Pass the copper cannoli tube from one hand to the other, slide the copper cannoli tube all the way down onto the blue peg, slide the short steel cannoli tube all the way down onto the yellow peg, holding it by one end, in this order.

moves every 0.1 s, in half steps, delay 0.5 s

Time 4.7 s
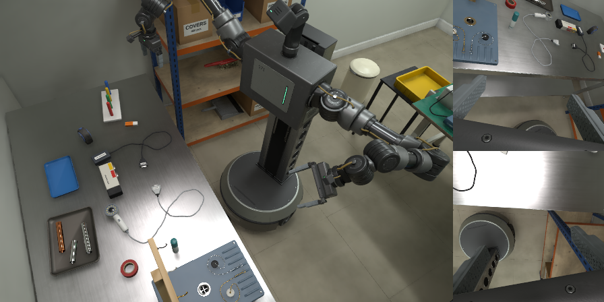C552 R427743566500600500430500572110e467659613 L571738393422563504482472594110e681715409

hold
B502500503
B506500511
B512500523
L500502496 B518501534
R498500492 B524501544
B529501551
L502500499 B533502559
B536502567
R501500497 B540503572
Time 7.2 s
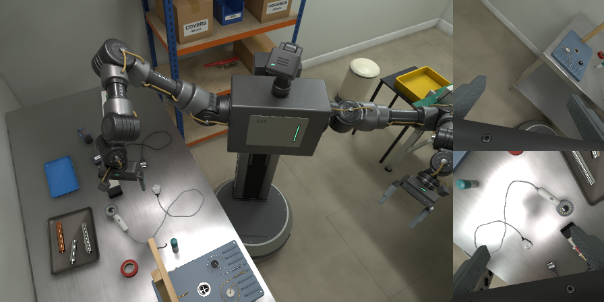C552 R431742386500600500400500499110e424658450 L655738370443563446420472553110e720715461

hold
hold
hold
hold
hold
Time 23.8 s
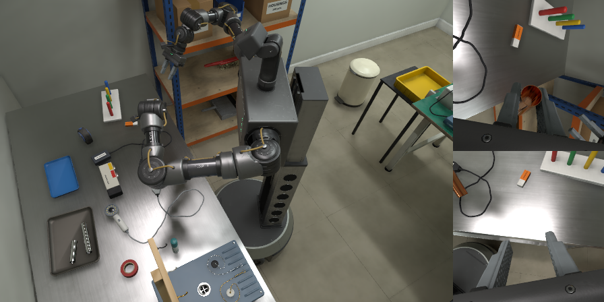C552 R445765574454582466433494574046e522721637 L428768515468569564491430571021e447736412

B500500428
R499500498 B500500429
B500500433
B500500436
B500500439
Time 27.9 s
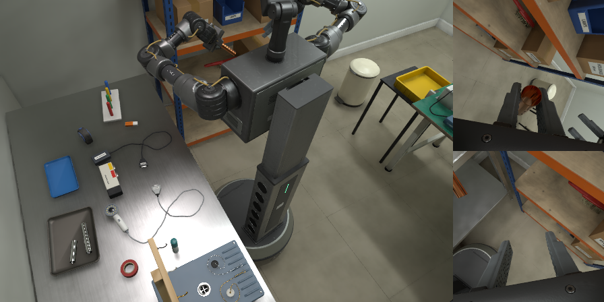C552 R562737628445582514516494598046e658693608 L505739604530569566550430551021e437707525

hold
hold
hold
L477502497500498504500
L450506494501496509500
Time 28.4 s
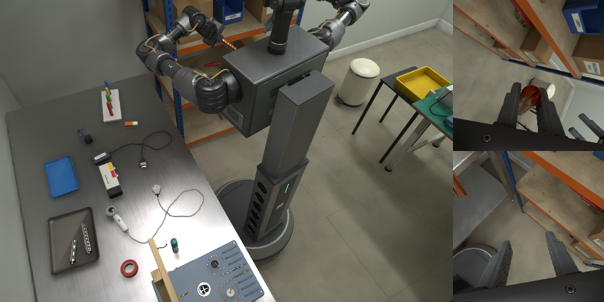C552 R562734628445582514516494598046e659689608 L505736604530569566550430551021e437704524

L416512491499496514500
L392516487498494520500
L380516485498494520500
L380516485498494520500
L380516485498494520500
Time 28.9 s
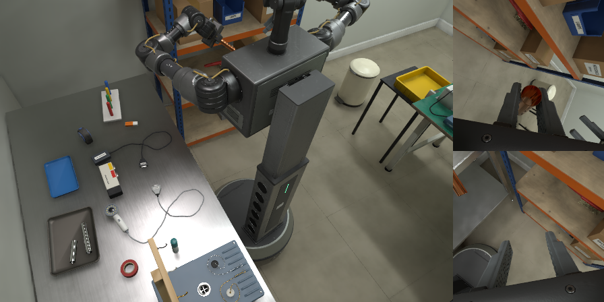C552 R562734628445582514516494598046e659689608 L499737604526570566552432552021e435703523

L382514486499492522500
L381512487497492523500
L380512485496494521500
L379510483496494521500
L380512485498494520500
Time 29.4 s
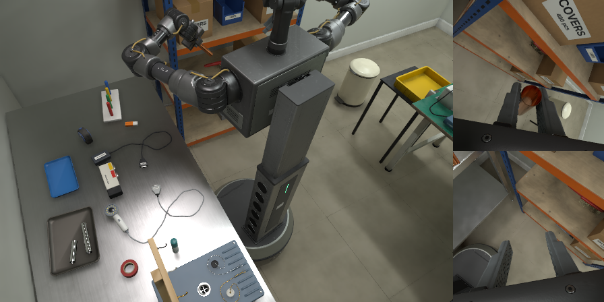C552 R562733628445582514516494598046e659689608 L471741600511575566560442556021e423701511

L380510485498494520500
L380512485496494521500
L380510485496492521500
L379510483494492522500
L379512483494492522500
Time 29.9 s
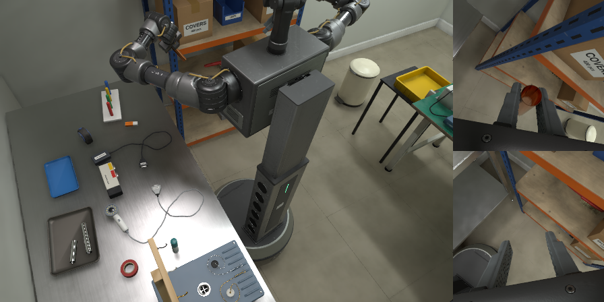C552 R562733628445582514516494598046e659689608 L438744596492577563566457561021e416699500

L381514484494494522500
L379516483494492525500
L379518483492492526500e493490488
L384524485492492526500
L391528485493490527500
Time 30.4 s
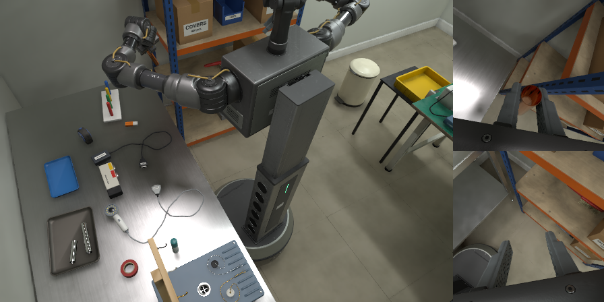C552 R562733628445582514516494598046e659689608 L409747592476577559569471566021e411698491

L414530488494492525500
L438526490493494520500
L469516495
hold
hold
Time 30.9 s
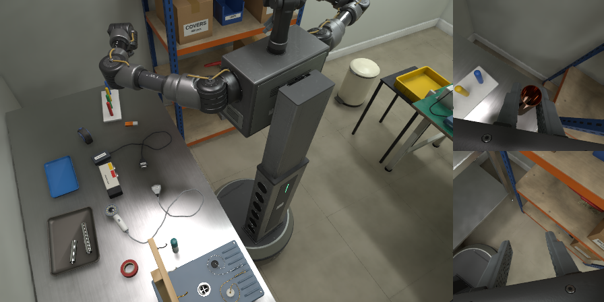C552 R562733628445582514516494598046e659688608 L379753587455574551568491572021e410698489

L503498501
hold
hold
hold
L501500502
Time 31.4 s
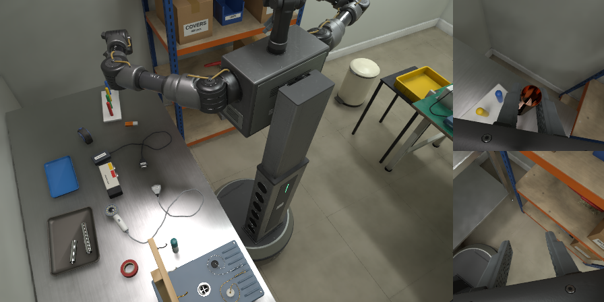C552 R562733628445582514516494598046e659689608 L371757586448571547567500574021e411699490

hold
L503500501
hold
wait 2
L482500492
L462502487
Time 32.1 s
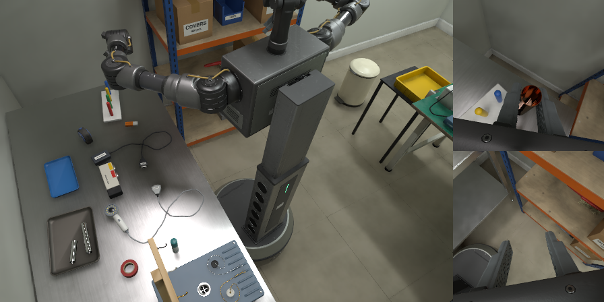C552 R562733628445582514516494598046e659689608 L371757586448571547567500574021e411699490

L445506481501498502500
L439510480
L447516480
L461518486498500501500
L478522490
L491524496
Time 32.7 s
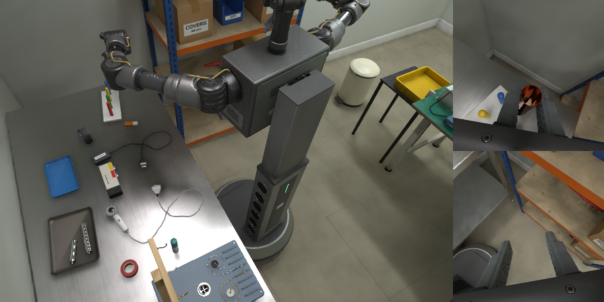C552 R562733628445582514516494598046e659689608 L366757584448571547567500574021e411699489

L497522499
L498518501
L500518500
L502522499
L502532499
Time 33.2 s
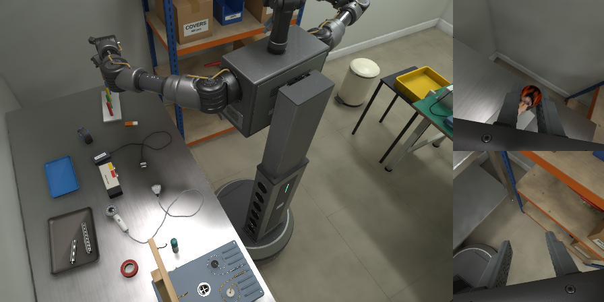C552 R562733628445582514516494598046e659689608 L356763580447571547566501575021e411702489

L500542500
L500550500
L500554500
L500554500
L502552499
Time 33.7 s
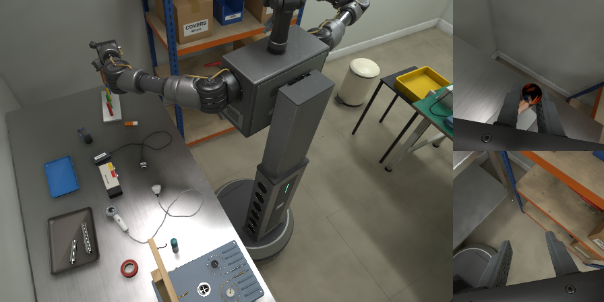C552 R562733628445582514516494598046e659689608 L356768580447571547566501575021e412705490

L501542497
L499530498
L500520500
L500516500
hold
